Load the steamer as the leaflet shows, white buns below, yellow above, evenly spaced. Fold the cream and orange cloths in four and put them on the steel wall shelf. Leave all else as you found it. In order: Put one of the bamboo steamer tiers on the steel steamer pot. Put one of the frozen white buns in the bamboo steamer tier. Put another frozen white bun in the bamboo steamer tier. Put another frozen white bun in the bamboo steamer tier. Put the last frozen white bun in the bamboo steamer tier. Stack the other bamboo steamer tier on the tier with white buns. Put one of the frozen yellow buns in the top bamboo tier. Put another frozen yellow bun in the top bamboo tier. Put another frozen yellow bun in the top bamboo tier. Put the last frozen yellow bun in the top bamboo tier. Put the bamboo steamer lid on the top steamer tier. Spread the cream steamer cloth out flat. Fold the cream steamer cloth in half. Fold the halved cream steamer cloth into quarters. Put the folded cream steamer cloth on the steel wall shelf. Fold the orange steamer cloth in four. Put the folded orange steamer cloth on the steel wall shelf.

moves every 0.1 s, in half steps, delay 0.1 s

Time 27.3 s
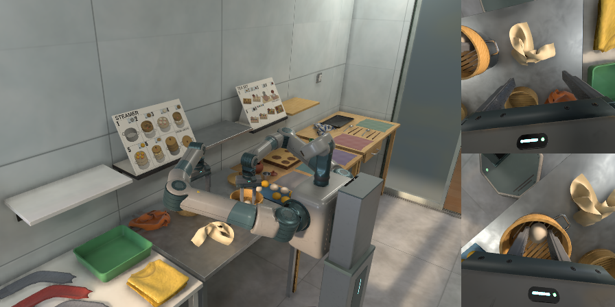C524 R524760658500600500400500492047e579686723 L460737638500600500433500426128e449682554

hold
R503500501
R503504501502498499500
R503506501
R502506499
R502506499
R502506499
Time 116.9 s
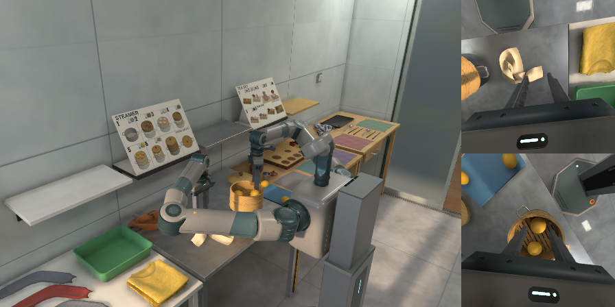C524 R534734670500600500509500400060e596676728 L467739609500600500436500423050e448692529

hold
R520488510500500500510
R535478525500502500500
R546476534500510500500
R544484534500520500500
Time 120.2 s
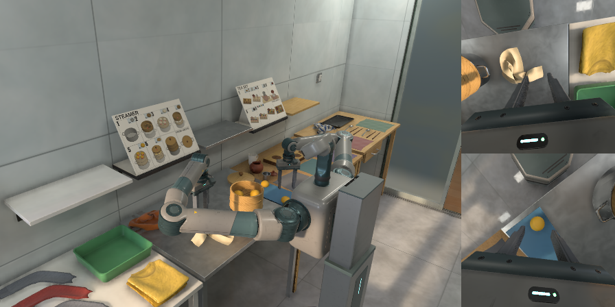C524 R583763711500600500400500491070e664695735 L467739609500600500436500423050e448693529

R501534497
hold
hold
hold
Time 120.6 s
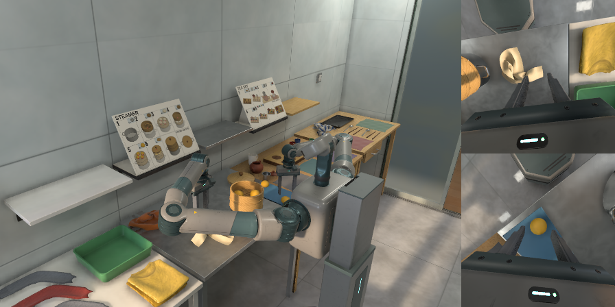C524 R584771711501600500400501491070e665698735 L467739609500600500436500423050e448693529

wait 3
R499498498
hold
hold
R501506497
R501518497
R501532497
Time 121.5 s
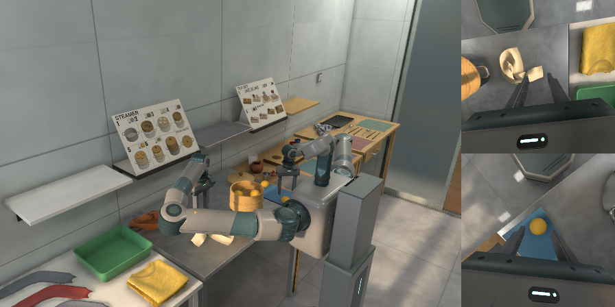C524 R583771711500600500400500491070e665698735 L467739609500600500436500423050e448693529

R499542498
R499546498499500503500
R499546498
R502538499
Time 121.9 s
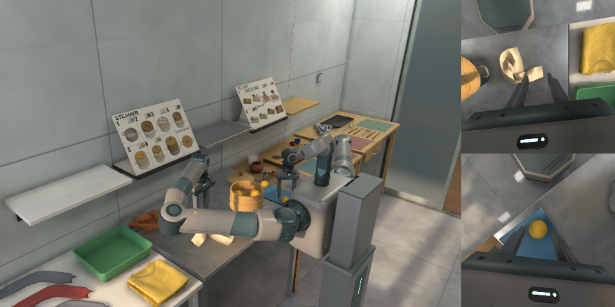C524 R583779711500600500400500491070e664702735 L467739609500600500436500423050e448693529

R500526500
R501514497
hold
hold
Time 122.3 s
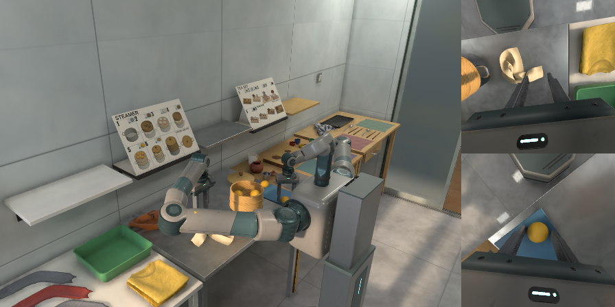C524 R583784711500600499400500491070e664704735 L467739609500600500436500423050e448693529

hold
R500498500500500500497
R500498500500500500496
hold
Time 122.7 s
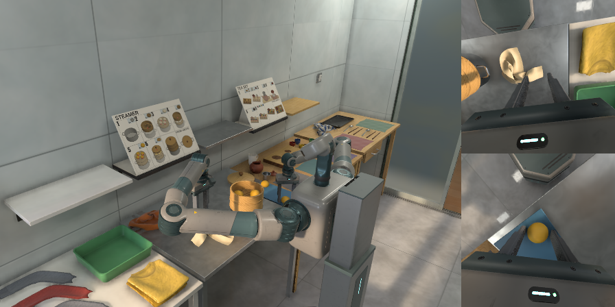C524 R583784711499600499400499491066e664704735 L467739609500600500436500423050e448693529

R501498497500500500497
hold
R501498497500500500497
hold
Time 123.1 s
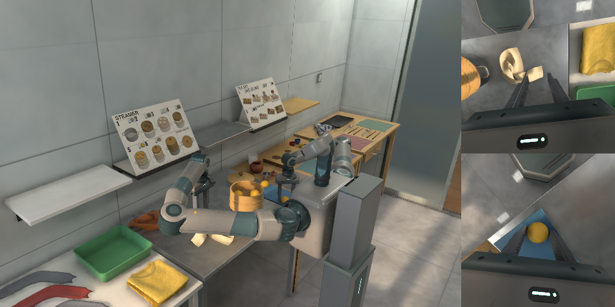C524 R583784711500600499400500491060e664704735 L467739609500600500436500423050e448693529

R499498498502500499497
hold
R502498499500500500497
R502498499
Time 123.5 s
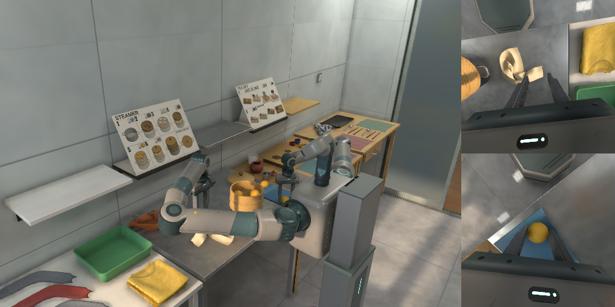C524 R583784711500600500400500491057e664704736 L467739609500600500436500423050e448693529

R502498499500500500497
hold
hold
hold
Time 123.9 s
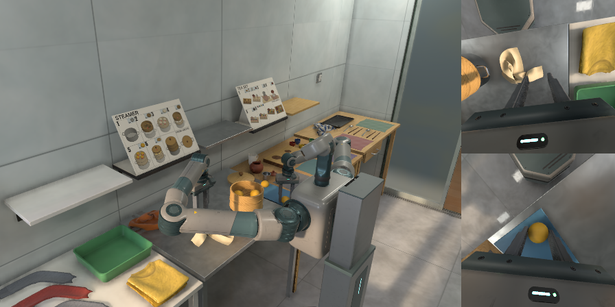C524 R583784711500600500400500491053e664704735 L467739609500600500436500423050e448693529

R501498497500500500497
R501498497500500500496
R501498497500500500509
R501498497500500500497
R502498499500500500496
R500498500500500500509
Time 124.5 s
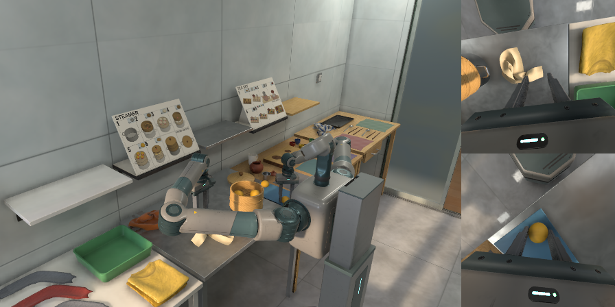C524 R583784711500600500400500491050e664704736 L467739609500600500436500423050e448693529

R500498500500500500497
R499498498500500500509
hold
R501498497501500502509
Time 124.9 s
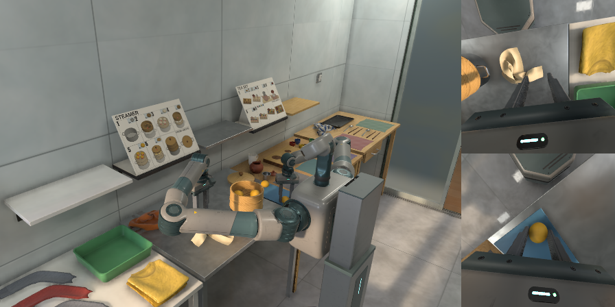C524 R583784711500600499400500491048e664704736 L467739609500600500436500423050e448693529

hold
hold
hold
R502478499
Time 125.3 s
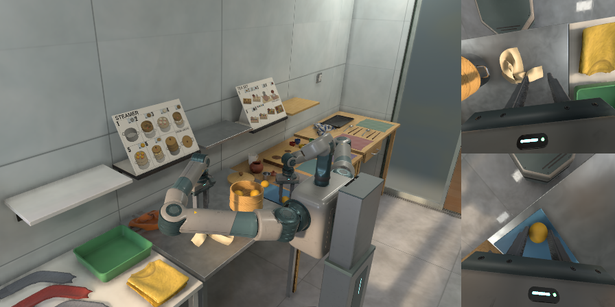C524 R583784711499600500400499491048e664704735 L467739609500600500436500423050e448693529

R501452497
R499420496501500497500e494462500
R496400493
R488388487
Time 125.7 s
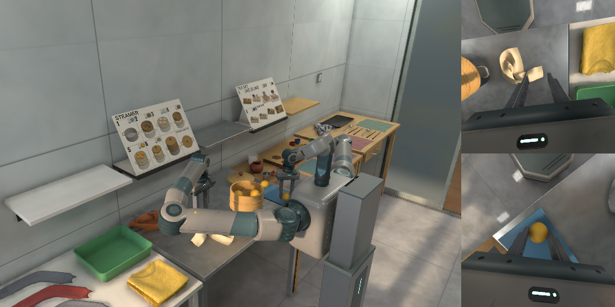C524 R583775711500600500400500491048e665701735 L467739609500600500436500423050e448693529

R479386479
R473390473
R467392468
R464394465e446434500
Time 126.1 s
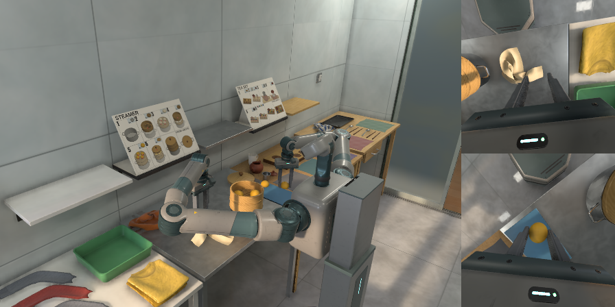C524 R579755708500600500400500491048e660692735 L467739609500600500436500423050e448693529

R461394462
R456402455
R446412448
R434436437
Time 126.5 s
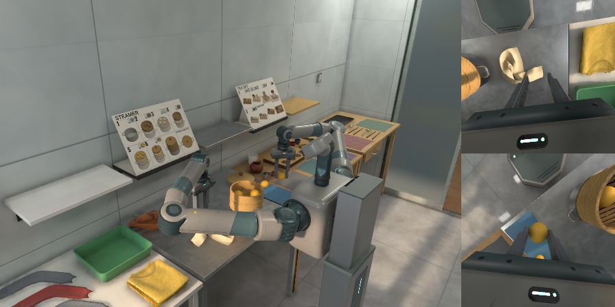C524 R572737701500600500400500491048e650681735 L467739609500600500436500423050e448692529

R425456429
R419478423
R416490422
R416496420e383464476
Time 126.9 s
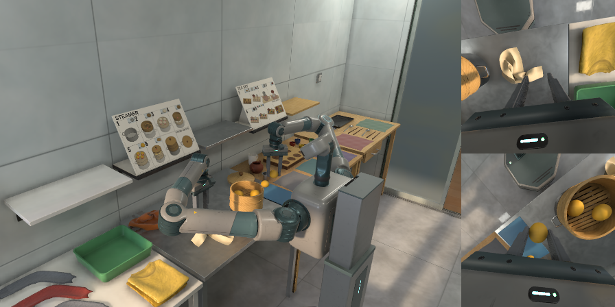C524 R558730689501600501400501491048e632671733 L467739609500600500436500423050e448693529

R414498420e385464469
R416498420e386470465
R416500420e387480462
R416500420e388484458
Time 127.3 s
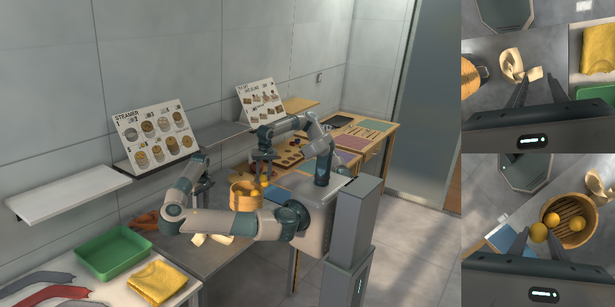C524 R543730675501600500400501491048e611664728 L467739609500600500436500423050e448692529

R416500422e393486452
R423502428
R434510437
R455520458
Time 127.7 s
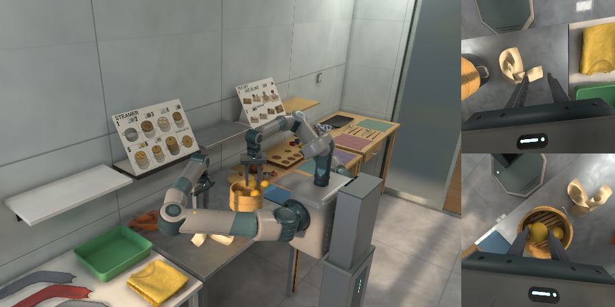C524 R528731662501600500400501491048e592661720 L466739609500600500436500423050e448692529

R478528476
R493524492
hold
hold
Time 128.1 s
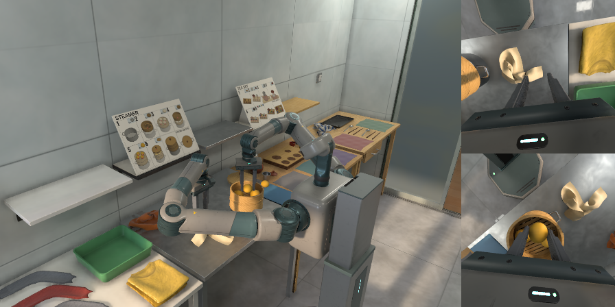C524 R523735658501600500400501491048e584663717 L467739609500600500436500423050e448692529

hold
hold
hold
R505498503
hold
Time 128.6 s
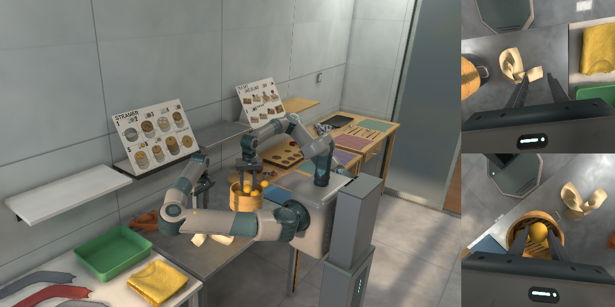C524 R523735658501600500400501491048e584663717 L467739609500600500436500423050e448693529

hold
hold
hold
R503508501
R503518501
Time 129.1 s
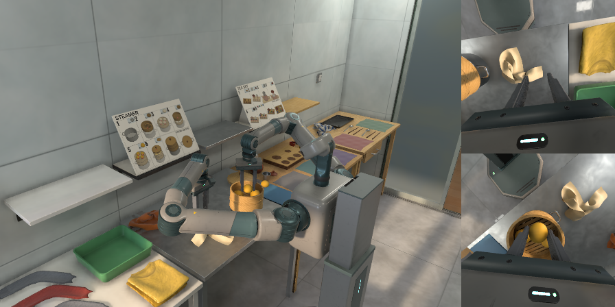C524 R524735658501600500400501491048e584663717 L467739609500600500436500423050e448693529

R504530499
R504538499
R504544499
R504544499
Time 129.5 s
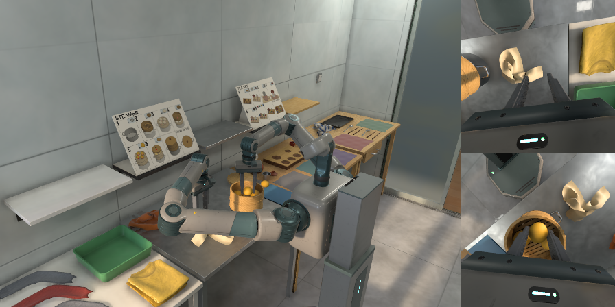C524 R524741658501600500400501491048e583667718 L467739609500600500436500423050e448693529

R502540499
R502536499499500503500
R503530501
R504522501
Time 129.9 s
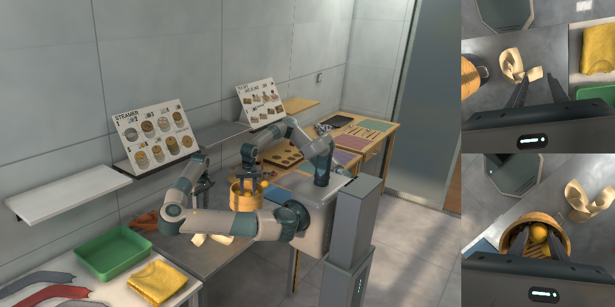C524 R523747658500600500400500491048e582670719 L467739609500600500436500423050e448693529

R504512499
hold
hold
R503500501500502500512
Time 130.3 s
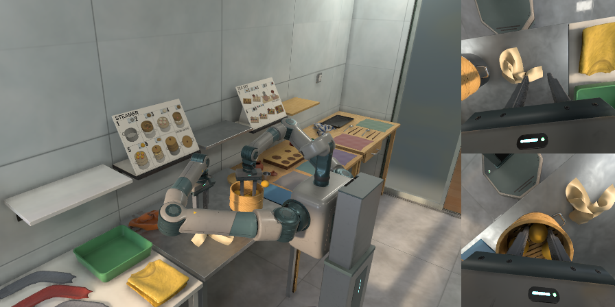C524 R524750658500600500400500491048e581672719 L467739609500600500436500423050e448692529

R503500501
hold
R502498499500500500500
hold
hold
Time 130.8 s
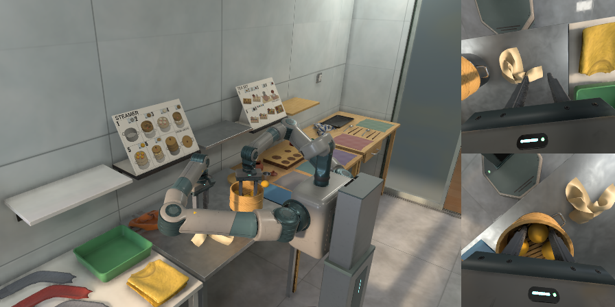C524 R524751658500600500400500492060e581672719 L467739609500600500436500423050e448693529

R504486501
R504472501
R503454501e508472493
R502444499
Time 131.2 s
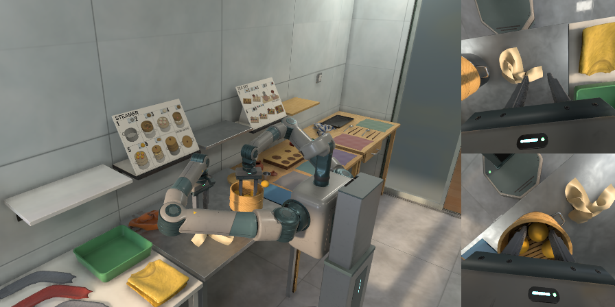C524 R524748658500600500400500492060e582671719 L467739609500600500436500423050e448693529

R502436499
R504438499
R504448501
R503462501
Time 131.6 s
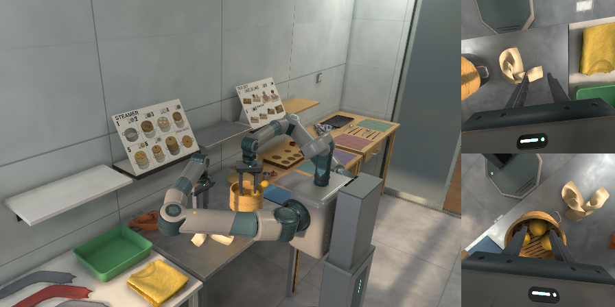C524 R524737658500600500400500492060e584665718 L467739609500600500436500423050e448692529

R503478501
hold
hold
R504498499
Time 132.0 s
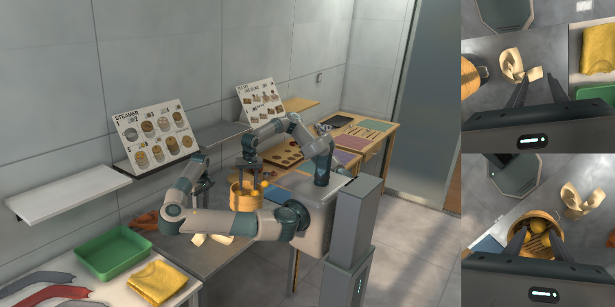C524 R524734658500600500400500492060e585662717 L467739609500600500436500423050e448692529

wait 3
R509490520500500500510
R516482545
R527476578
R536480600
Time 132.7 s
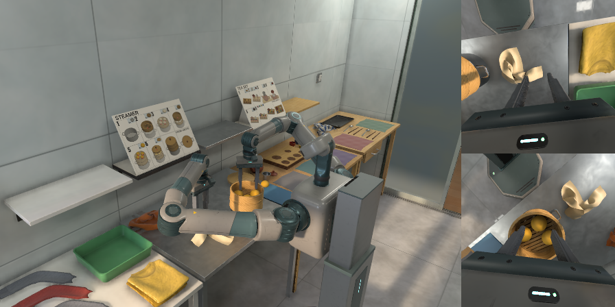C524 R524733661500600500400500492070e587662718 L466739609500600500436500423050e448692529

R541488615
R542494619
R542498621e588526539
R542498619
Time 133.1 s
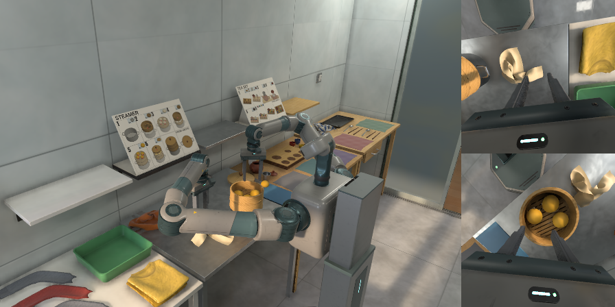C524 R531730682500600499400500492070e606667728 L467739609500600500436500423050e448692529

R542498621
R542498619
R542498621
R542500619
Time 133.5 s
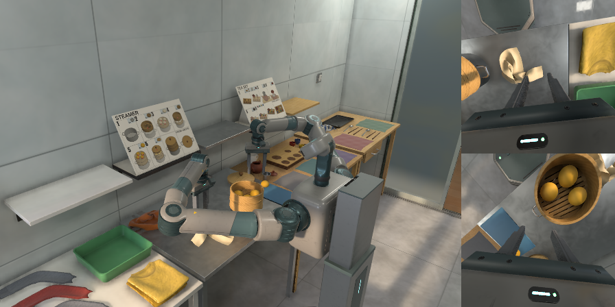C524 R539730703500600499400500492070e620673733 L467739609500600500436500423050e448693529

R542500619e559524515
R540502620e554520510
R539514618
R539528611
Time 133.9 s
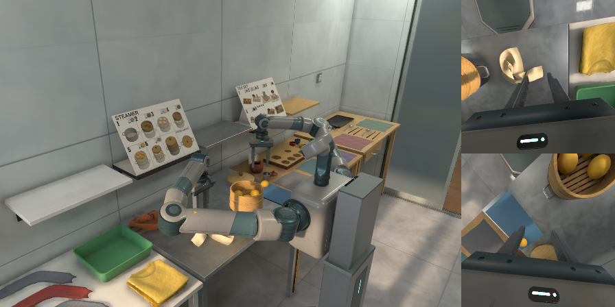C524 R546730725500600499400500492070e630677735 L467739609500600500436500423050e448693529

R535550604
R533568597503498501500
R530582589
R530588583e522546510
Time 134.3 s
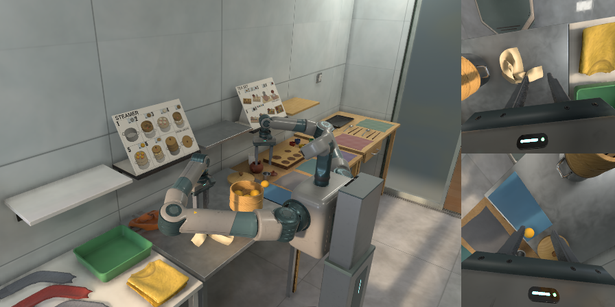C524 R551738741500600499400500491070e635683737 L467739609500600500436500423050e448693529

R529592577e515540508
R525594572
R519594555
R514588538
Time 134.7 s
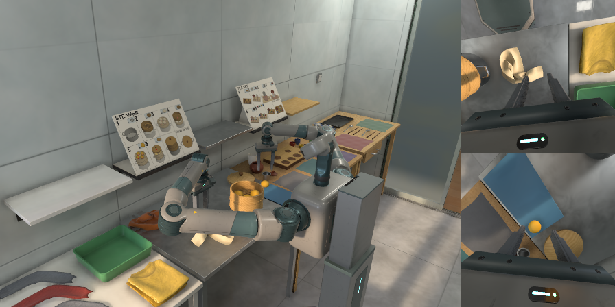C524 R556754755500600499400500491070e640690738 L467739609500600500436500423050e448692529

R508574518
R504558507
R502534499502500499500
hold
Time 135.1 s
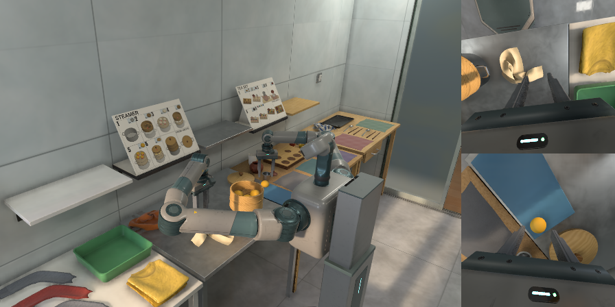C524 R558769760500600499400500491070e641698739 L467739609500600500436500423050e448692529

R499502498
hold
hold
hold
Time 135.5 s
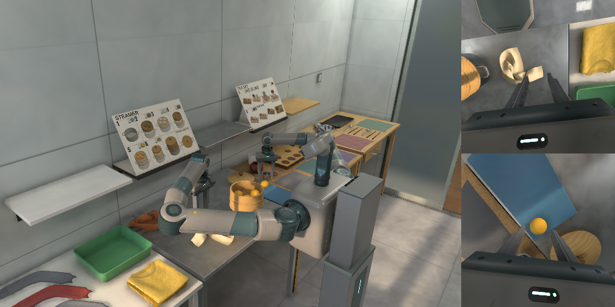C524 R557771760500600500400500491070e640698739 L467739609500600500436500423050e448692529

hold
R501496496
R499496496
R499496496
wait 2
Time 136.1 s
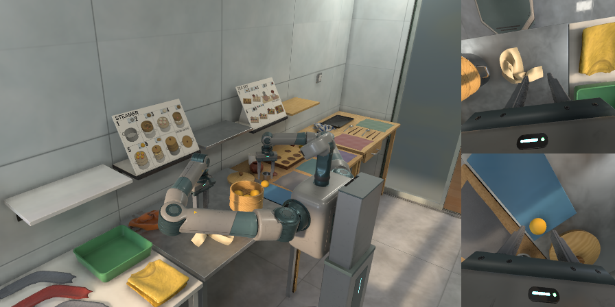C524 R557770760500600500400500491070e640698739 L467739609500600500436500423050e448692529

hold
R501508497
R501518497
R502532499
R502542499
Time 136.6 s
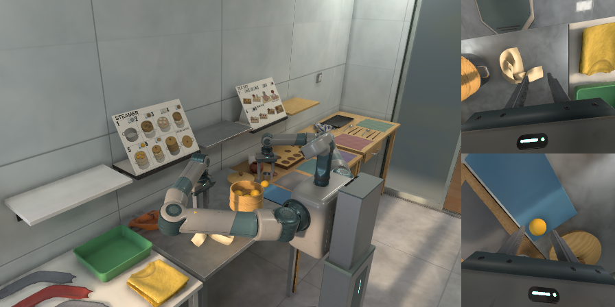C524 R557773760500600500400500491070e640698739 L467739609500600500436500423050e448692529

R502548499e494518502
R501548497e490516501
R501538497500502500500
R501528497
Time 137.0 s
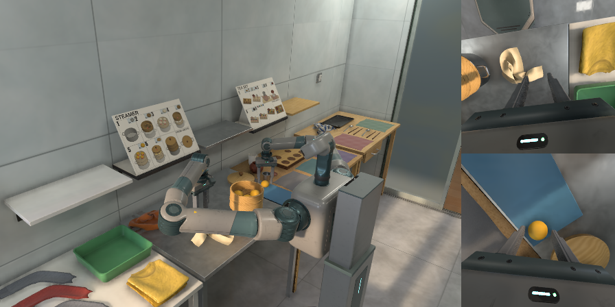C524 R557781760500600500400500491070e639701740 L467739609500600500436500423050e448692529

hold
R502504499
hold
hold
hold
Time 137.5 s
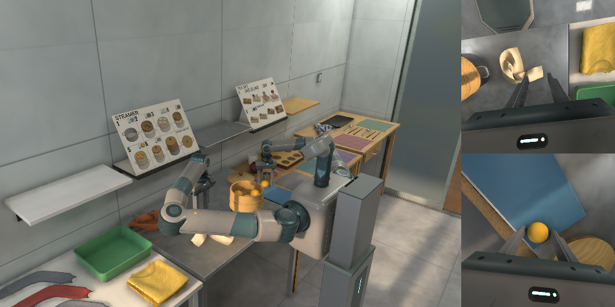C524 R557784760500600500400500492070e639703740 L467739609500600500436500423050e448693529

R501498497500500500497
R501498497500500500496
hold
R501498497500500500497
hold
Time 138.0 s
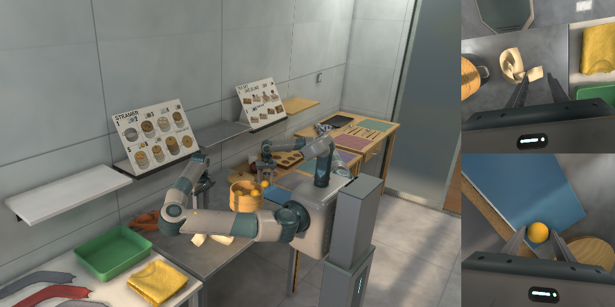C524 R557784760500600500400500492063e639703740 L467739609500600500436500423050e448693529

R502498499500500500497
hold
R502498499501500502497
hold
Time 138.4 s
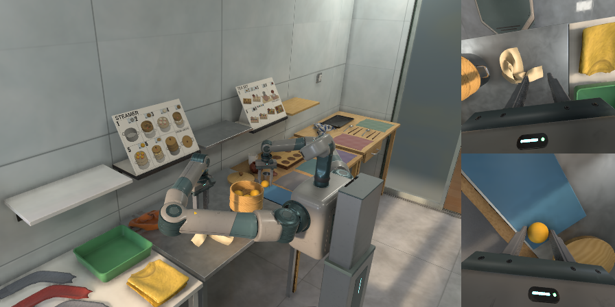C524 R557784760500600500400500492060e639703740 L467739609500600500436500423050e448693529

R501498497500500500497
hold
R499498498500500500497
hold
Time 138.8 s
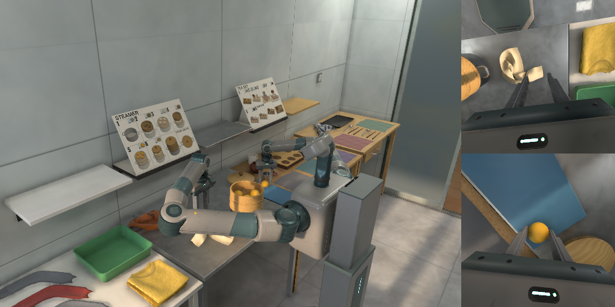C524 R557784760500600500400500492053e639703740 L467739609500600500436500423050e448693529

hold
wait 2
R501498497500500500497
R501498497500500500496
R501498497500500500509
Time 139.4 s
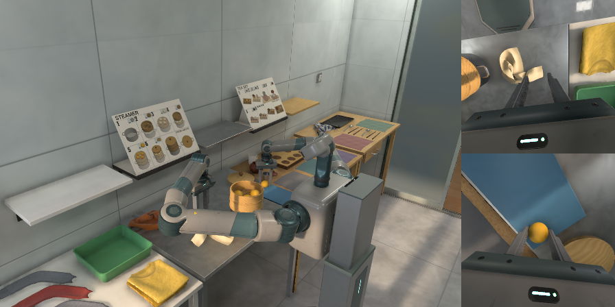C524 R557784760500600500400500492050e639703740 L467739609500600500436500423050e448693529

R502498499500500500497
hold
hold
R501498497500500500496
R501498497500500500509
